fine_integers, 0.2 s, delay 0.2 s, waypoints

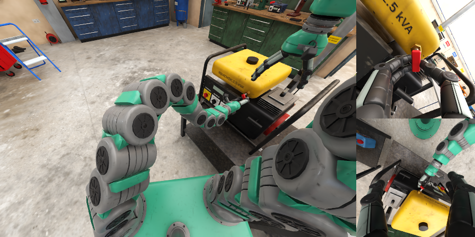R 352 -400 617, 0 0 -100, 48 87 0, 126, tips 0 -75 146, 12 74 147, -12 74 147. L 498 -452 386, 46 -89 0, -57 -30 76, 11, tips 0 15 144, 12 -14 146, -12 -13 146. Camera 25 -8 865, 61 -7 -79, -11 -99 0
35195,-40048,61684,7865,30415,-8,12610,0,-7488,14559,1151,7363,14674,-1152,7362,14674,49803,-45221,38625,16403,-1837,9192,1141,0,1514,14437,1151,-1369,14614,-1152,-1305,14591

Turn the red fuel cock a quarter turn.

35194,-40053,61683,7867,30413,0,12610,0,-7487,14559,1151,7360,14675,-1151,7360,14675,50126,-45053,38329,16397,-3320,10538,0,0,-1386,12724,1152,988,13470,-1151,988,13470
